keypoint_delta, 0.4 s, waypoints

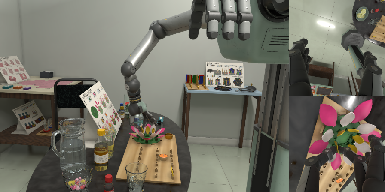R -4 448 1234, 21 97 10, 88 -23 41, 0, tips 0 -9 144, 23 78 145, 0 6 146, -23 78 144. L 106 -20 427, 0 100 0, -13 0 99, 126, tips 0 76 145, 23 -74 147, 0 -74 147, -23 -74 147. Base. Camera 530, 1 22 98, 100 -3 0

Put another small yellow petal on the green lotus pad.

R496503498510499504509497504t500505498i500500500m500491496r500500500 L500500500501500500501500500 B500500500
